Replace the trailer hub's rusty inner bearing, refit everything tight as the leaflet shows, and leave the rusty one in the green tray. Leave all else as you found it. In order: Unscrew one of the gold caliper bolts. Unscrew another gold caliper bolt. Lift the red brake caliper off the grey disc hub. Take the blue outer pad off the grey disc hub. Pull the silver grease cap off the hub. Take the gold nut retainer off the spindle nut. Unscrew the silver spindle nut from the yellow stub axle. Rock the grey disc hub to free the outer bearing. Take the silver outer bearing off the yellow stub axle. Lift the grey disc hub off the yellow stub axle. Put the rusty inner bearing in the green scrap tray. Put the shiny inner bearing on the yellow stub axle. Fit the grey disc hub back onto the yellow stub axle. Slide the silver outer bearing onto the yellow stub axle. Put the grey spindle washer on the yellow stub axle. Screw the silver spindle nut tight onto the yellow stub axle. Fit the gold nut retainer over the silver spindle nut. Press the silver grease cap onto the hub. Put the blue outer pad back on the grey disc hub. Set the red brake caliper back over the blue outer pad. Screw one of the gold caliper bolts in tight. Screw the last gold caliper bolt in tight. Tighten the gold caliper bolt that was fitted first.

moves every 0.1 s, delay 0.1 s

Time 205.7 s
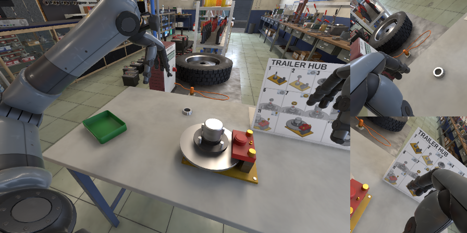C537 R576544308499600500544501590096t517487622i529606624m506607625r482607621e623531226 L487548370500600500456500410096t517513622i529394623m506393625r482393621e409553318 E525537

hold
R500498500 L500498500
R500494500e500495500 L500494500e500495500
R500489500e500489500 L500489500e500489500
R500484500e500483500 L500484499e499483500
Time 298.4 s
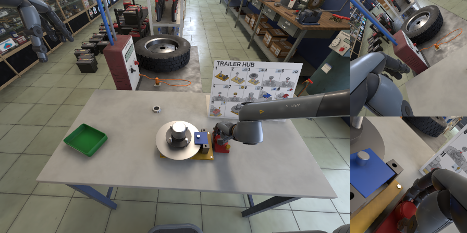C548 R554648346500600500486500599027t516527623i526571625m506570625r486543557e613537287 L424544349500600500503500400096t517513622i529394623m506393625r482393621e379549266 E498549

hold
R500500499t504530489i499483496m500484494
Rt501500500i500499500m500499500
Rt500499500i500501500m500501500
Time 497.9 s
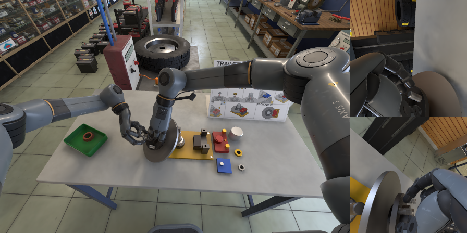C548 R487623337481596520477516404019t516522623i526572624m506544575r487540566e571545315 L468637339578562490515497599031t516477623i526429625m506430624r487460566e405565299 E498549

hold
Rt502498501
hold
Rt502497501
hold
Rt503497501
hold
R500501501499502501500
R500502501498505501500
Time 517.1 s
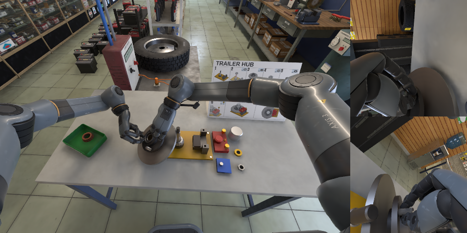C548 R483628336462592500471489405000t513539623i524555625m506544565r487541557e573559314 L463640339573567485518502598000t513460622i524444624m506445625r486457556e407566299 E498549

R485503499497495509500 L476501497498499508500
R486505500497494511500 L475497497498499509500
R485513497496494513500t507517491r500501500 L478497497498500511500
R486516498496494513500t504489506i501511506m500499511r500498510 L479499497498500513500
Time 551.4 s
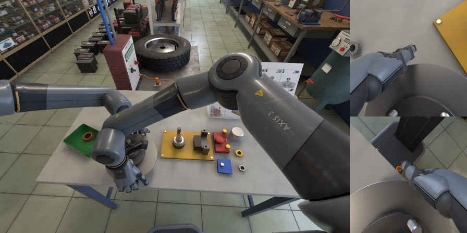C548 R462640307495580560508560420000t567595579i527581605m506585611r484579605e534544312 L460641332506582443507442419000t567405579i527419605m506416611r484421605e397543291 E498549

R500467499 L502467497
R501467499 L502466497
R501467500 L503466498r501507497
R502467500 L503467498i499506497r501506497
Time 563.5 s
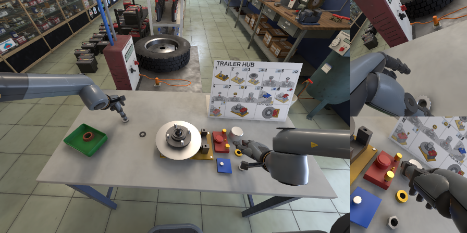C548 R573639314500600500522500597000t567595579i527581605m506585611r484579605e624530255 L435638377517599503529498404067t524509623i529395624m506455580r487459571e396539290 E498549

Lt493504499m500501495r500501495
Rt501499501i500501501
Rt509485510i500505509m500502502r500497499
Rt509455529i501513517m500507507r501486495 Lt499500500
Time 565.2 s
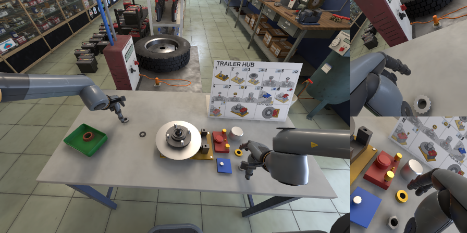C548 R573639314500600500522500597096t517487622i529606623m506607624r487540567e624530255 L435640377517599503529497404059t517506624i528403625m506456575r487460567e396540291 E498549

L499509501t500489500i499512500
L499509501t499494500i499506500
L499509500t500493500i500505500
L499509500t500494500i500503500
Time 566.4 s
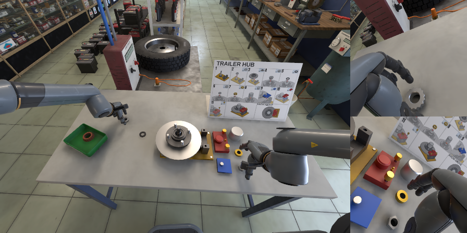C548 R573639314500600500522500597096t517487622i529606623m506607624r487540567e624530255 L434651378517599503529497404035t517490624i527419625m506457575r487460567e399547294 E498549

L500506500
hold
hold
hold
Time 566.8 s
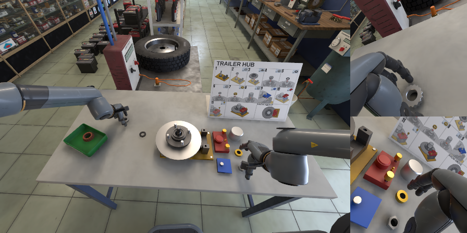C548 R573639314500600500522500597096t517487622i529606623m506607624r487540567e624530255 L434653378517599503529498404036t517490624i527418625m506456575r487460567e399548295 E498549

Lt500495500i500505500
hold
Li500505500
Lt500496500i500505500
Li500505500
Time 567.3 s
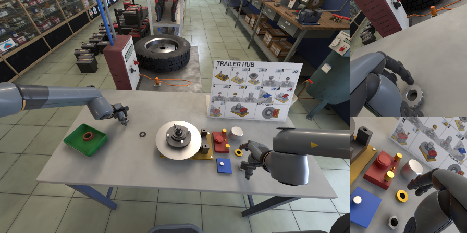C548 R573639314500600500522500597096t517487622i529606623m506607624r487540567e624530255 L434653378517599503529498404028t517485624i526424625m506456575r487460567e399548295 E498549

Lt500497500i500505500
Lt500496500i500505500
Lt500496500i500505500
Lt500496500i500501500
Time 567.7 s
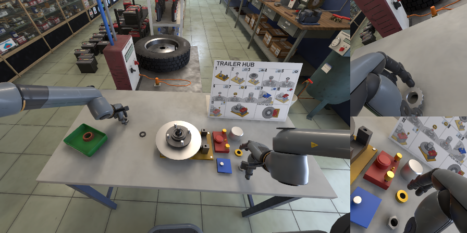C548 R573639314500600500522500597096t517487622i529606623m506607624r487540567e624530255 L434653378517599503529498404022t517481624i526429625m506456575r487460567e399548295 E498549

Lt500496499i500505499m500500499r500500499
Lt501490498i499511497m500500497r500500497
Lt501485497i499516495
Lm500500497r500500497
Lt502484497i499515496m500500497r500500497
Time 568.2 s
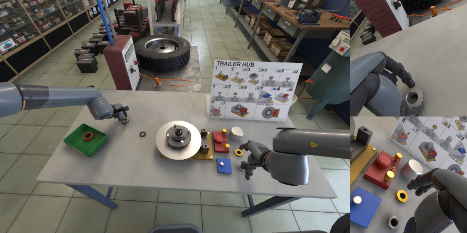C548 R573639314500600500522500597096t517487622i529606623m506607624r487540567e624530255 L434653378517599503529497404020t516480623i526431624m506456572r487460564e399548295 E498549

Lm500500497r500500497
Lm500500497r500500497
hold
Lt504484497m500500497r500499497
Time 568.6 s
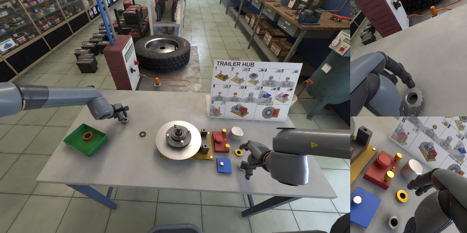C548 R573639314500600500522500597096t517487622i529606623m506607624r487540567e624530255 L434653378517599503529497404019t515480623i525431624m506456568r487460560e399548295 E498549

L499500500
L499501500m500500497r500499498
L499501500
Lm500499498r500499499
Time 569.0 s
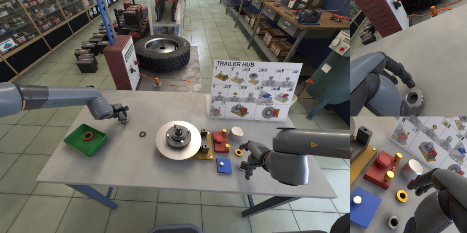C548 R573639314500600500522500597096t517487622i529606623m506607624r487540567e624530255 L434653378517599503529497404020t516480623i525431624m506456565r487458558e399548295 E498549

hold
hold
L500490500
L501479499
L508468497
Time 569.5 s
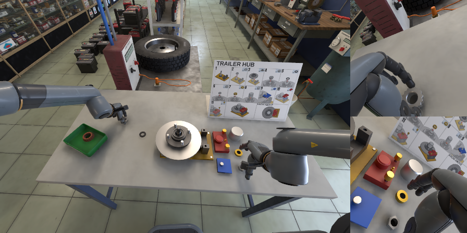C548 R573639314500600500522500597096t517487622i529606623m506607624r487540567e624530255 L434649378517599503529498404020t516480623i525431625m506455564r486458557e398545293 E498549

L515460492e495475491
L523454488e496472490
L527454486e497474490
L530455485e498476490
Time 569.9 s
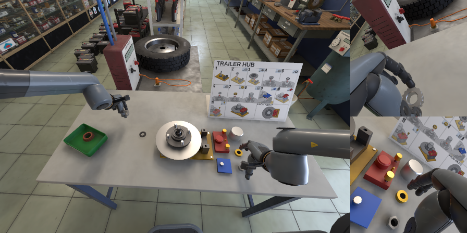C548 R573639314500600500522500597096t517487622i529606623m506607624r487540567e624530255 L443631373517599503529498404020t516480623i525431624m506455564r486458557e396534289 E498549

L533458483e501479493
L539468480e506483499
L546479477e511487506
L550490475e517492513
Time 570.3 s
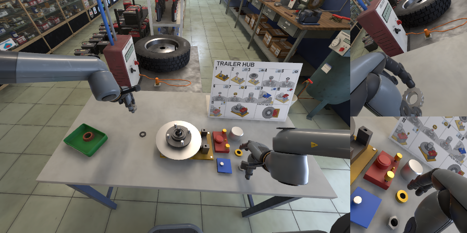C548 R573639314500600500522500597096t517487622i529606623m506607624r487540567e625530255 L459617364517599503529498404020t516480623i525431624m506455564r486458557e398527289 E498549

R501500500 L551497475e521495517
L551501475500500499500e526497520
L551502474
L550502473
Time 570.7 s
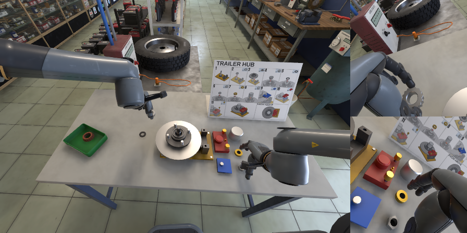C548 R573638314500600500522500597096t517487622i529606623m506607624r487540567e624530255 L481616353517598503530498404020t516480623i525431624m506455564r486457557e408525297 E498549

L550501474
L550502474
L547502475
L529501485
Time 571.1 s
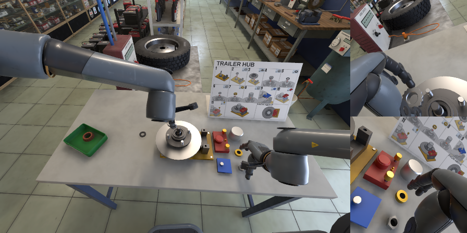C548 R573638314500600500522500597096t517487622i529606623m506607624r487540567e624530255 L502617341517599503529498404020t516480623i525431624m506455564r486458557e424526305 E498549

L509500495
L499499500499501499500
hold
L499500500
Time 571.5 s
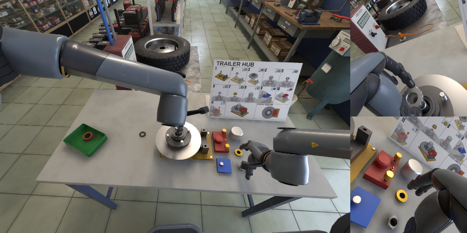C548 R574638314500600500522500597096t517487622i529606623m506607624r487540567e625530255 L505617340517598502529497404020t516480623i525431624m506455564r486458557e426526306 E498549

hold
hold
L501500500
hold
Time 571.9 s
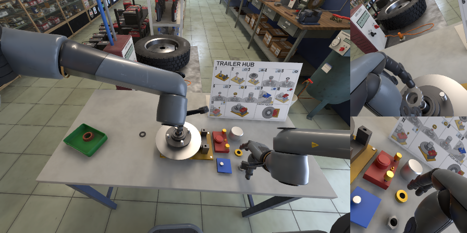C548 R573639314500600500522500597096t517487622i529606623m506607624r487540567e624530255 L505617340517598502529497404020t516480623i525431624m506455564r486458557e426526306 E498549

hold
L500500499
hold
Lt504483497
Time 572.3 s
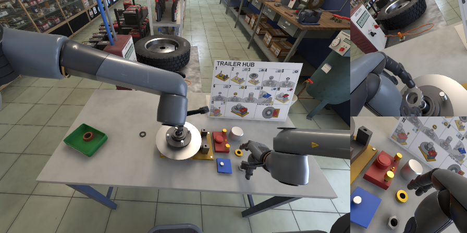C548 R573638314500600500522500597096t517487622i529606623m506607624r487540567e624530255 L505617340517598502529497404020t516480623i525431624m506455564r486458557e426527306 E498549

L500501501
L499504502
L499506503
L500507502
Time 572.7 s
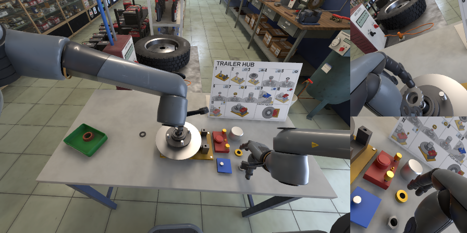C548 R573638314500600500522500597096t517487622i529606623m506607624r487540567e625530255 L505619341517598502529497404020t517480624i526431625m506455564r486458557e427528306 E498549

L500508501
L500509500
L500510500
L500510500e506502502
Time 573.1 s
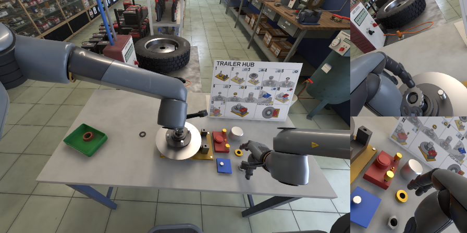C548 R573638314500600500522500597096t517487622i529606623m506607624r487540567e624530255 L505623341517598502529497404020t517480624i526431625m506455564r486458557e428530307 E498549

L499509500e506502502
L500508500
L500509499
L500510500
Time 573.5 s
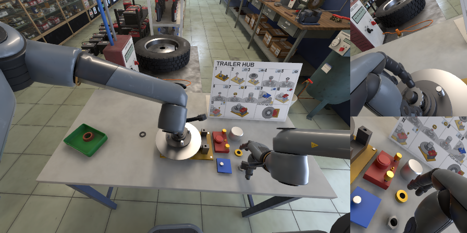C548 R573639314500600500522500597096t517487622i529606623m506607624r487540567e624530255 L505627341517598502529497404020t517480624i526431625m506455564r486458557e429531308 E498549

L499507500
L499503500
hold
hold
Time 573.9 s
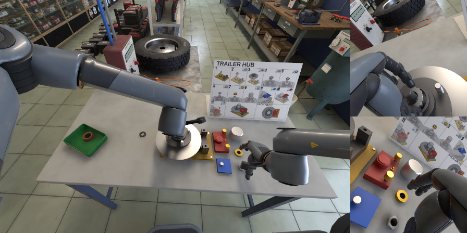C548 R573639314500600500522500597096t517487622i529606623m506607624r487540567e624530255 L505629341517598502529497404020t517480624i526431625m506455564r486458557e430533309 E498549

hold
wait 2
L499499500
hold
hold
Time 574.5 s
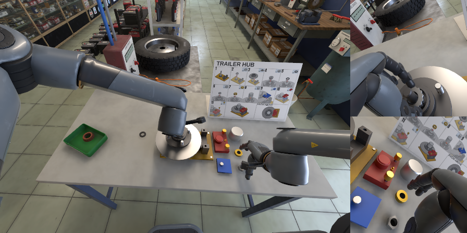C548 R573639314500600500522500597096t517487622i529606623m506607624r487540567e624530255 L505629341518598502529497404017t518478623i525432624m506455564r486458557e429532309 E498549

Lt500485497i499515496
hold
L499503499t500494499i500508498
Lt501500500i500499500
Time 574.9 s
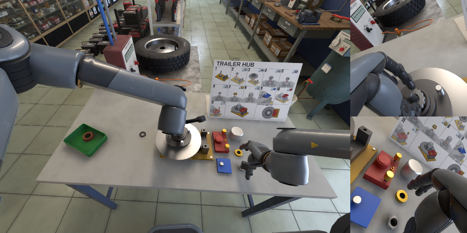C548 R573639314500600500522500597096t517487622i529606623m506607624r487540567e624530255 L505628342518598502529497404013t518474623i525434624m506455564r486458557e429532308 E498549

Lt501501500
Lt500502500i500498500
Lt500503500i500498500
Lt499504500i500497500
Lt499512501i501491500m500501504r500501503
